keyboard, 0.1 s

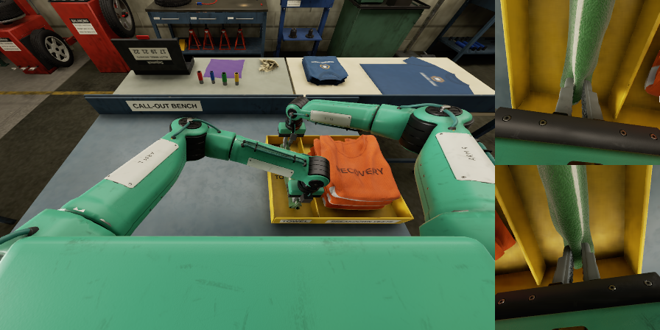R 192 615 535, -1 100 0, -100 -1 0, 13. L 195 615 250, -1 100 1, 100 1 0, 13. Base. Head 0 56. Camera 1497, 0 83 56, 100 0 0

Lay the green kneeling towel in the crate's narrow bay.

R> d1 f4 x6 L> d1 f4 x6
